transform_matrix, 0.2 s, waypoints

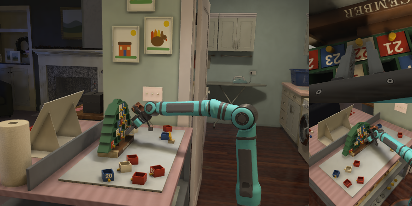R 807 -88 97, 70 8 -71, -12 99 0, 21. Base. Camera 71 1576 638, 31 -93 -19, -95 -32 2
matrix: -0.706 -0.121 0.698 0.807 -0.086 0.993 0.085 -0.088 -0.703 0.000 -0.711 0.097; gripper: 0.021
base: 0.000 0.000 0.000

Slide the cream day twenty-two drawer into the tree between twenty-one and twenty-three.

matrix: -0.705 -0.121 0.699 0.813 -0.087 0.993 0.084 -0.087 -0.704 -0.002 -0.710 0.097
